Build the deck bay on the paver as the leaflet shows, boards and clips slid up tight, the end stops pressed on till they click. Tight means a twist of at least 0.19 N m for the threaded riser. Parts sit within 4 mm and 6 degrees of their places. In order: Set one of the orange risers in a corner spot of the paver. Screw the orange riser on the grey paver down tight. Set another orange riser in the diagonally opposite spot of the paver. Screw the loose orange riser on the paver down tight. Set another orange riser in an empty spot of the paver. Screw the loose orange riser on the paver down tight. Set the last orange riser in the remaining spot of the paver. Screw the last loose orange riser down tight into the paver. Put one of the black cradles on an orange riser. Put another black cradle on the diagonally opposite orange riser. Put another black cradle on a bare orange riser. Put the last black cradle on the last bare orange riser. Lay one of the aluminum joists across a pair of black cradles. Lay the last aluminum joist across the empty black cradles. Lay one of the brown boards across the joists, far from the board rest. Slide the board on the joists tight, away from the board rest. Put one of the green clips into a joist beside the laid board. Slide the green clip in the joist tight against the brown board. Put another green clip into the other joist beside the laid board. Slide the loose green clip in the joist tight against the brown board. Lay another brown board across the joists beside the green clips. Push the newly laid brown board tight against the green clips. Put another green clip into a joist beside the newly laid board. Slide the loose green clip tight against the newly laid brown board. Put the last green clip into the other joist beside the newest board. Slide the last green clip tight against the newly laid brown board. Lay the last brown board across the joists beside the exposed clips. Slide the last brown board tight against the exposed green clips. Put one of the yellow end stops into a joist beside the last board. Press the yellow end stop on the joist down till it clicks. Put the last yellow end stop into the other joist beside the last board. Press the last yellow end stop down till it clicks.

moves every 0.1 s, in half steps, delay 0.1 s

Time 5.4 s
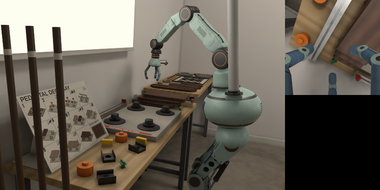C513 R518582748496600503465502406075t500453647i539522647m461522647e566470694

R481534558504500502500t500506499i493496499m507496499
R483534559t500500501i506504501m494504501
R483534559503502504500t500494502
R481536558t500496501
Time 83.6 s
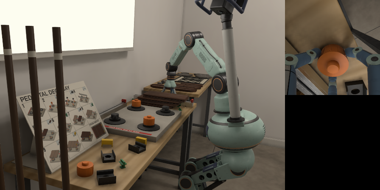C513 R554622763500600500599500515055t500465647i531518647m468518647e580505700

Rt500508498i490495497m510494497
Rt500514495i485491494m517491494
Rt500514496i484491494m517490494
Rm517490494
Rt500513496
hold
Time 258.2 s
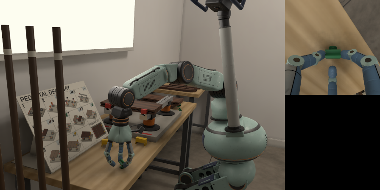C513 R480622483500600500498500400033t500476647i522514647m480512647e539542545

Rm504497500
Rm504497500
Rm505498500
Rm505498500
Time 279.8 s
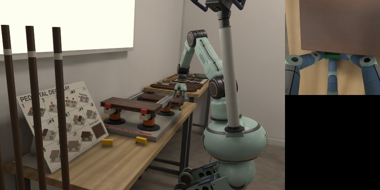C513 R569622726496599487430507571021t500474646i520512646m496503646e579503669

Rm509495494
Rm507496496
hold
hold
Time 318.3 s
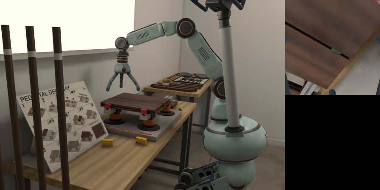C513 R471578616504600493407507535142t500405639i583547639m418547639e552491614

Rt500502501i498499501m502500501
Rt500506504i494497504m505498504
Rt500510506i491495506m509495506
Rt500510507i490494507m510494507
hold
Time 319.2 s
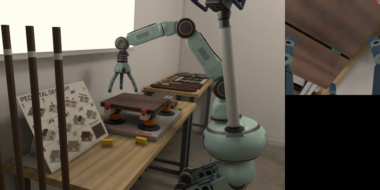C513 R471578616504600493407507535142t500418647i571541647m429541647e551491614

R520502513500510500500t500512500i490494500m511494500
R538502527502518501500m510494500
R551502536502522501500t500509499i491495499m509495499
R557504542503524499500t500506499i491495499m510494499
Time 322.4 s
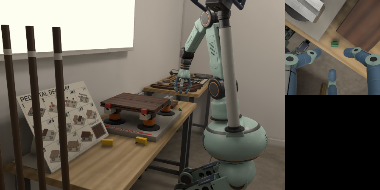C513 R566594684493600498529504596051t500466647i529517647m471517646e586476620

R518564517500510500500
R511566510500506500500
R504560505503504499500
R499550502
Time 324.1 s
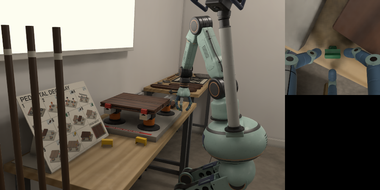C513 R568622686500600499532501595051t500466647i529517647m471517646e578485641

hold
Rt500505500i496497500m504498500
hold
Rt500505500i496498500
Rt500505500i496498500m504498500
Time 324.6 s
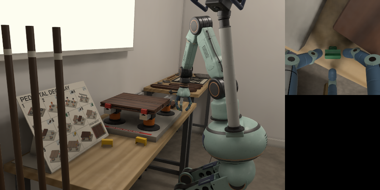C513 R568622686500600499532501595044t500471647i526515647m474515646e578485641

Rt500505500i496498500m504498500
Rt500505500i496498500
Rt500505500i496498500m504498500
Rt500501500i500499500m504498500
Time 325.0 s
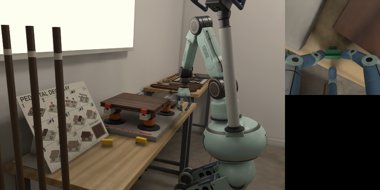C513 R568622686500600499532501595035t500476647i523513647m478513646e578485641

Rt500499500
Ri501499499m504498500
Rm504498500
hold
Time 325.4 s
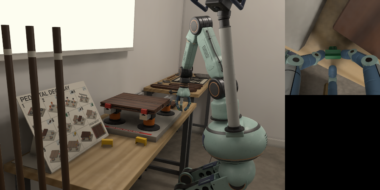C513 R568622686500600499532501595033t500475647i523513647m482511646e578485641

Rm504497500
Ri500501500m504497500
hold
Rm504498500
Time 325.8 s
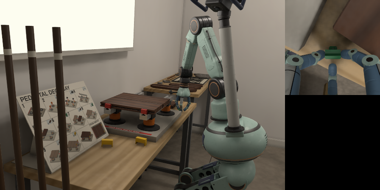C513 R568622686500600499532501595030t500475647i523514646m486508646e578485641

Rm504498500
Rm504498500
Rm504497500
Rm504497500
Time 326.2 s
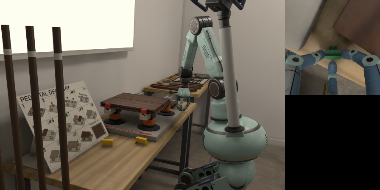C513 R568622686500600499532501595027t500475647i523514646m490506647e578485641

Rm504497500
Rm505498500
Rt500504499i497498499m503499498
Rt500508497i493495497m506497495
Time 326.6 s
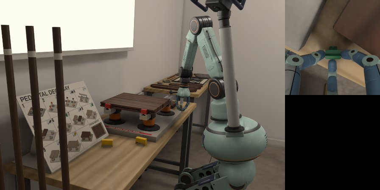C513 R568622686500600499532501595023t500475647i523514646m495503647e578485641

Rt500506500i497497500m501499500
Rt500502499i498498499m503498499
Rt500505498i493495498m506496497
Rt500507496i490493495m510494493
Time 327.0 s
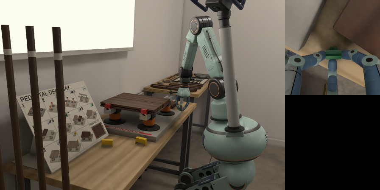C513 R568622686500600499532501595020t500477647i523514646m496502646e578485641

Ri490494496m509495495
Rm508496496
Rm507496496
hold
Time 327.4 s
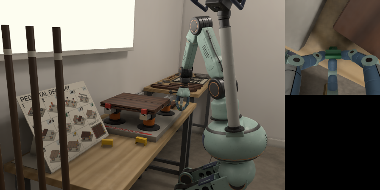C513 R568622686500600499532501595018t500478646i522513646m498502645e578485641

Rt500505498i495496497m504498497
R499488502501498498500t500508497i491493496m508496495
R497466501501496498500t500509497i489492495m509495494
R492450498500490500500
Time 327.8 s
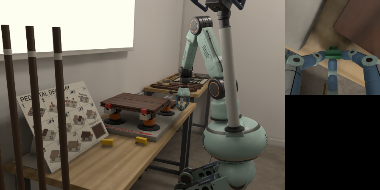C513 R568620686500600500531500595018t500478646i522513646m498502645e579483638

R485444494502478501500
R472440492503460499500t500509496
R458430489503442499500
R447422488502428496500t500510496i488492495m510495494
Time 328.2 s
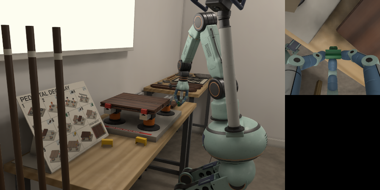C513 R564607685500600501509499600017t500478646i522513646m498502645e582478627

R442420485502418496500t500511495i486491493m511494492
R446432487504424497500t500512495i485490493m513493491
R455450490504436497500t500513494i484489492
R467476494501454498500
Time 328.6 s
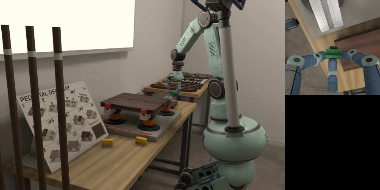C513 R552591682501600505453496588016t500479646i520514645m502499643e585476617

R481504497499474497500t500513494i486486492m504498498
R492516498500490500500t500507497i492494496m505496496
R498510499500496500500t500506498i494495497m504497497
Rt500497504i505502505m488506508
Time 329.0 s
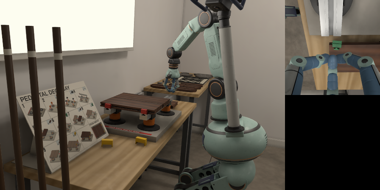C513 R548591681502600505437497578008t500487643i511508642m509495638e584476619

Rt500497504i505501505
Rt500499503i504500504
Rt500504501i499498502
Rt500505500i496498501
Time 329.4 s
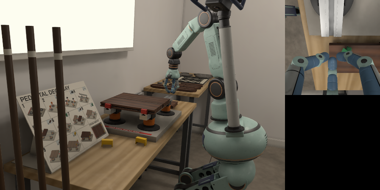C513 R548591681502600505437497578008t500484647i515509646m498501645e584476619

Rt500506500i496498500
Rt500506500i494497500
R502500501t500493499i504502499m487507500
R512504504t500480499i515509499m477513500
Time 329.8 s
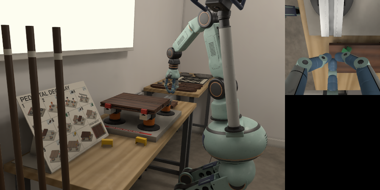C513 R548591681502600505437497578002t500490648i511506647m496503647e584476619

R522510505497500501500t500468499i526515499m468518500
R535524507t500474500i523513500m474515500
R544540512497500501500m484509500
R552556514495500502500i507504500
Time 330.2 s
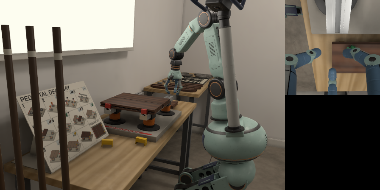C513 R554595682501600504437498578063t500459647i534519647m466520647e584477621

R553558515
R546550511497500501500
R531534505
R514514503
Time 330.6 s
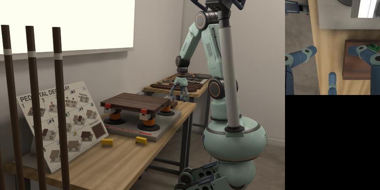C513 R564606685500600500437500578071t500456647i538522646m462522647e582479629

R504504500500500500500
R500500500
hold
hold
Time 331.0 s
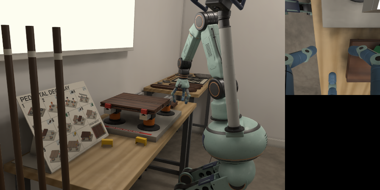C513 R565607685500600500437500578071t500456647i538522646m462522647e582479629

R488494505495480497500t500503500i498499500m502499500
R475488509492458494500t500512500i490494500m510494500
R465484515489438492500t500512500
R458482519483426493500t500502500i497499500m503499500
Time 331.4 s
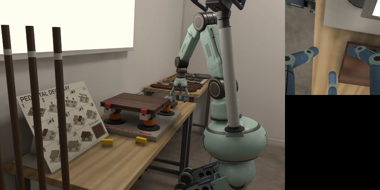C513 R561605687505600495418507557055t500466647i531518647m469518647e580481632

R457480522480420494500t500507498i491495498m509495498
R458480521478422495500t500503499i497498499m503498499
R457480518476424499500t500510498i490494497m510494497
R456480520475422500500t500498501i501501501m499501501
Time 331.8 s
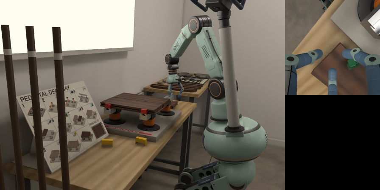C513 R551600691514598484401514498042t500471646i525515645m475514645e574486639

R458482521474424502500t500503499i495497499m505497499
R456482520470424505500t500497501i503502502m496502502
R457482518469424508500
R459484517468426510500
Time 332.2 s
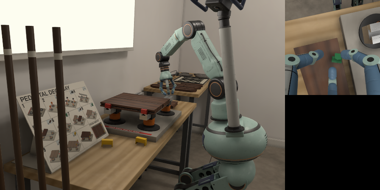C513 R542596695524593474419505442042t500470646i525515646m475514646e567493647

R463492514465428511500
R468504510465432511500
R479522500472446510500i501500500
R494536490479460509500
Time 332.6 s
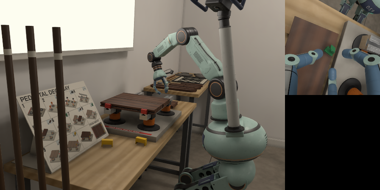C513 R536597697533588465456481412045t500470646i526515647m473515647e560503655

R506538485488478505500
R512534486
R508522493499500502500
hold
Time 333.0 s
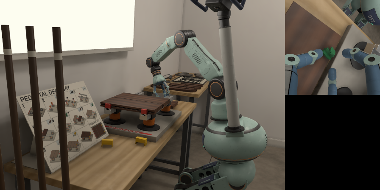C513 R537603694534586463466475409046t500470646i527515647m473515647e558504656

R500500500
hold
R501502498
R504510497
R506516494
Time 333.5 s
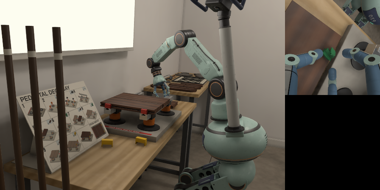C513 R537604694534587463466475410046t500470646i527515647m473515647e559504656

R509520491
R509522491
R508520493
R506518494
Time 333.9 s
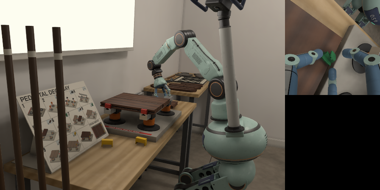C513 R539608692534587463466475410046t500470646i527515647m473515647e558505656

R505512496
hold
hold
Rt500499501
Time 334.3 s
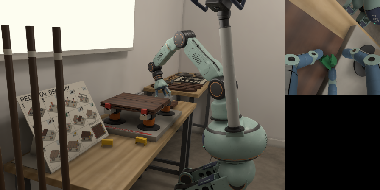C513 R540610691534587463466475409045t500470646i527515647m473515647e558505656

Rt500504501i495497500m506497500
Rt500502500i498499499m502499499
Rt500504499i493496498m507496498
Rt500508497i489494496m511494496
Rt500510496i487493495m513493495
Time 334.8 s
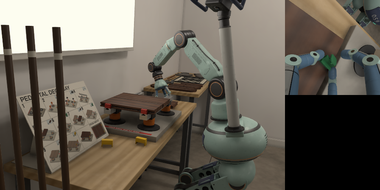C513 R540610691534587463466475410033t500474646i520512645m479512645e558505656

Rt500509497m510494496
Ri494497498m508492496
Rt500508498m506490497
Ri498499500
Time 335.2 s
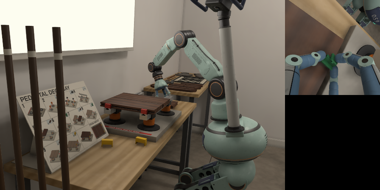C513 R540610691534587463466475410024t500476645i512507642m483513645e558505656

Rm506490496
hold
R500498500
R499486502m506489496
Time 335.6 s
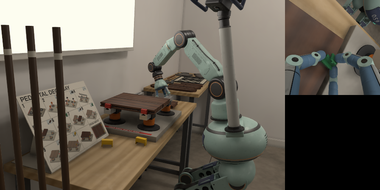C513 R540610691534587463466475410024t500476646i512507642m482513645e558505656

R500476504503504499500
R503476511507510499500
R504478518510518498500
R506482528513526498500
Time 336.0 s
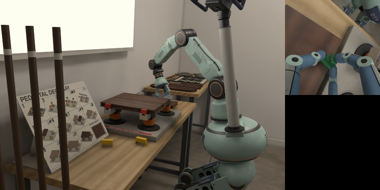C513 R540605694531588465459479411024t500476646i512507642m481512645e560502655

R506486535517532498500
R507486542520538497500m506489496
R509486548522544498500
R511490549521546500500
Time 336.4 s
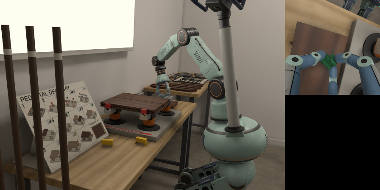C513 R542602703524592470435492425024t500475646i511507642m481512646e564501656

R511492549521546500500
R511492549518546500500
R510492550518548500500t500510496i500499500m506489495
R510492550517550502500
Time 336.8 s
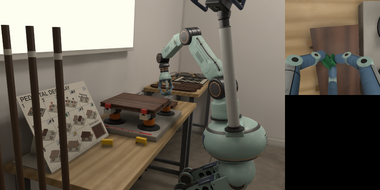C513 R544601714514596476412501452024t500475646i511507642m481511646e568500659

R508492549516548504500
R511496549513548505500t500509496i499499499
R511500549513550505500
R509510548511550506500
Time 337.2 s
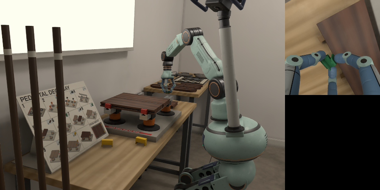C513 R545600725503599484401501489024t500476646i511506642m480511645e571501661

R509522548510548507500i500501500
R508540545508544506500
R509556539506538506500
R506570528506528506500i499499500m508490496
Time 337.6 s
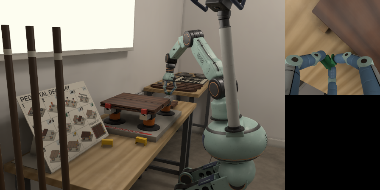C513 R547608735494599490403497522024t500476646i511507642m479511646e573505667

R503574515504516505500
R502566505502508501500
R501552503
R500528500i500500499m509489495
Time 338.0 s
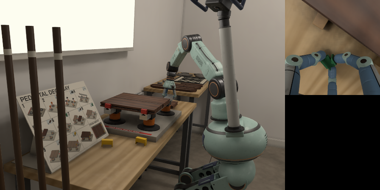C513 R547622737492599492405495530024t500476646i511506642m479511646e572512672

hold
hold
hold
R499502502t500507498i500500501m508490496
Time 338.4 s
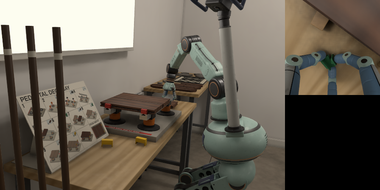C513 R547624737492599492405495530024t500476646i511507641m479511646e572512673

R499504502t500506498i501500501m507491496
R498502499t500505498i502501501m506492496
R497502496i502501501m505493497
Rt500505498i503501501
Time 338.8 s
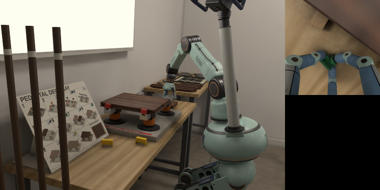C513 R547624737492599492405495530026t500475646i512507643m480511645e571512673

R496500498i502501501m504494498
hold
hold
R500502500t500505499
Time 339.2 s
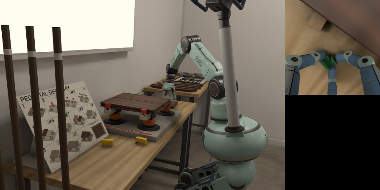C513 R547624737492599492405495530027t500475646i514508643m480511646e571512672

Rm504495498
Rt500504499m503496499
Rt500501499m501499499
Rt500499500i501501500m499500500
Rt500497500i503502500m497501500
Rt500495500i505503500m496502500
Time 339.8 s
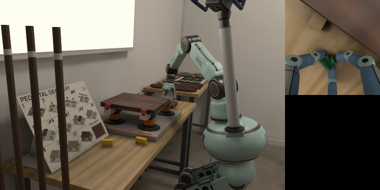C513 R547624737492599492405495530030t500473646i515509643m478512646e571512672

hold
Rt500498500i506503501
Ri506504502m498502500
Ri506504502m498502500
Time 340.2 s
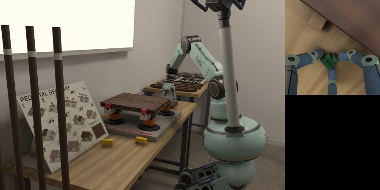C513 R547624737492599492405495530040t500470646i521512644m475514646e571512672

Rt500499500i505503502m498501501
Rm499501501
Ri502501501
hold
R500496500
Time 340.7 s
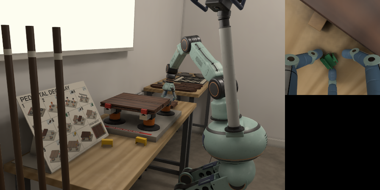C513 R547624737492599492405495530046t500469646i526515646m473516647e571512672

R502480501
R505466503498500504500
R510470507489500512500i501500500
R515480515477500522500
